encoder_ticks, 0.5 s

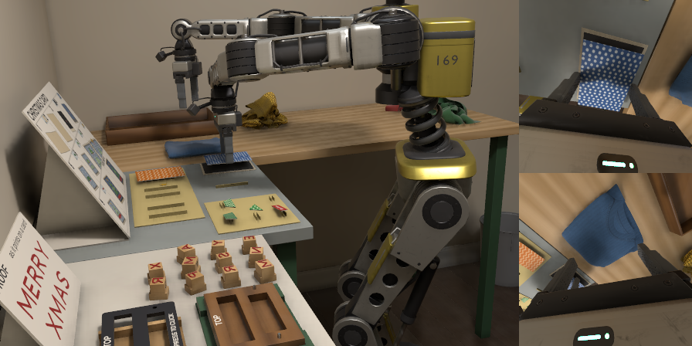R joints 92 15 -89 26 -91 93 -169, 628 -244 148, -1 0 -100, 0 -100 0, 110. L joints 85 -1 -103 66 -89 77 -91, 470 -55 33, -1 0 -100, 37 -93 -1, 87. Torso joints 405. Base. Camera 100 1323 419, 19 -94 -30, -98 -19 -5
3092,2219,1039,2346,1014,3102,127,110,3019,2034,881,2797,1036,2925,1016,87,405,0,0,2048

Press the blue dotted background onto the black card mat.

3092,2220,1039,2348,1015,3102,128,110,3003,2034,873,2790,1021,2902,1007,81,405,0,0,2048
